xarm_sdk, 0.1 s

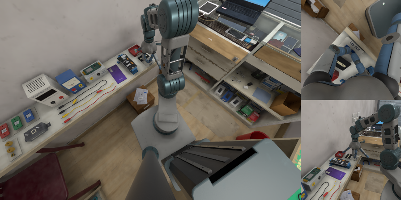R 520 -120 872, 0 0 -100, -27 96 0, 8, tips 0 -13 157, 124 0 138, 0 14 157, -124 0 138. Base. Camera -8 137 1452, 36 -18 -92, -45 -89 0
arm.set_servo_cartesian([519.9, -119.5, 872.1, -179.8, 0.0, -164.4])
arm.set_gripper_position(41)
arm.move_thumb(0.0, -13.2, 157.4)
arm.move_index(124.4, 0.0, 137.8)
arm.move_middle(0.0, 13.5, 157.5)
arm.move_ring(-124.0, 0.0, 138.2)
base.move(0.0, 0.0, 0.0)

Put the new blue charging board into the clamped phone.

arm.set_servo_cartesian([519.8, -119.6, 872.2, -179.8, 0.0, -164.5])
arm.set_gripper_position(0)
arm.move_thumb(0.0, -8.2, 157.4)
arm.move_index(124.0, 0.0, 138.0)
arm.move_middle(0.0, 8.6, 157.5)
arm.move_ring(-123.8, 0.0, 138.5)
base.move(0.2, 0.0, 0.0)
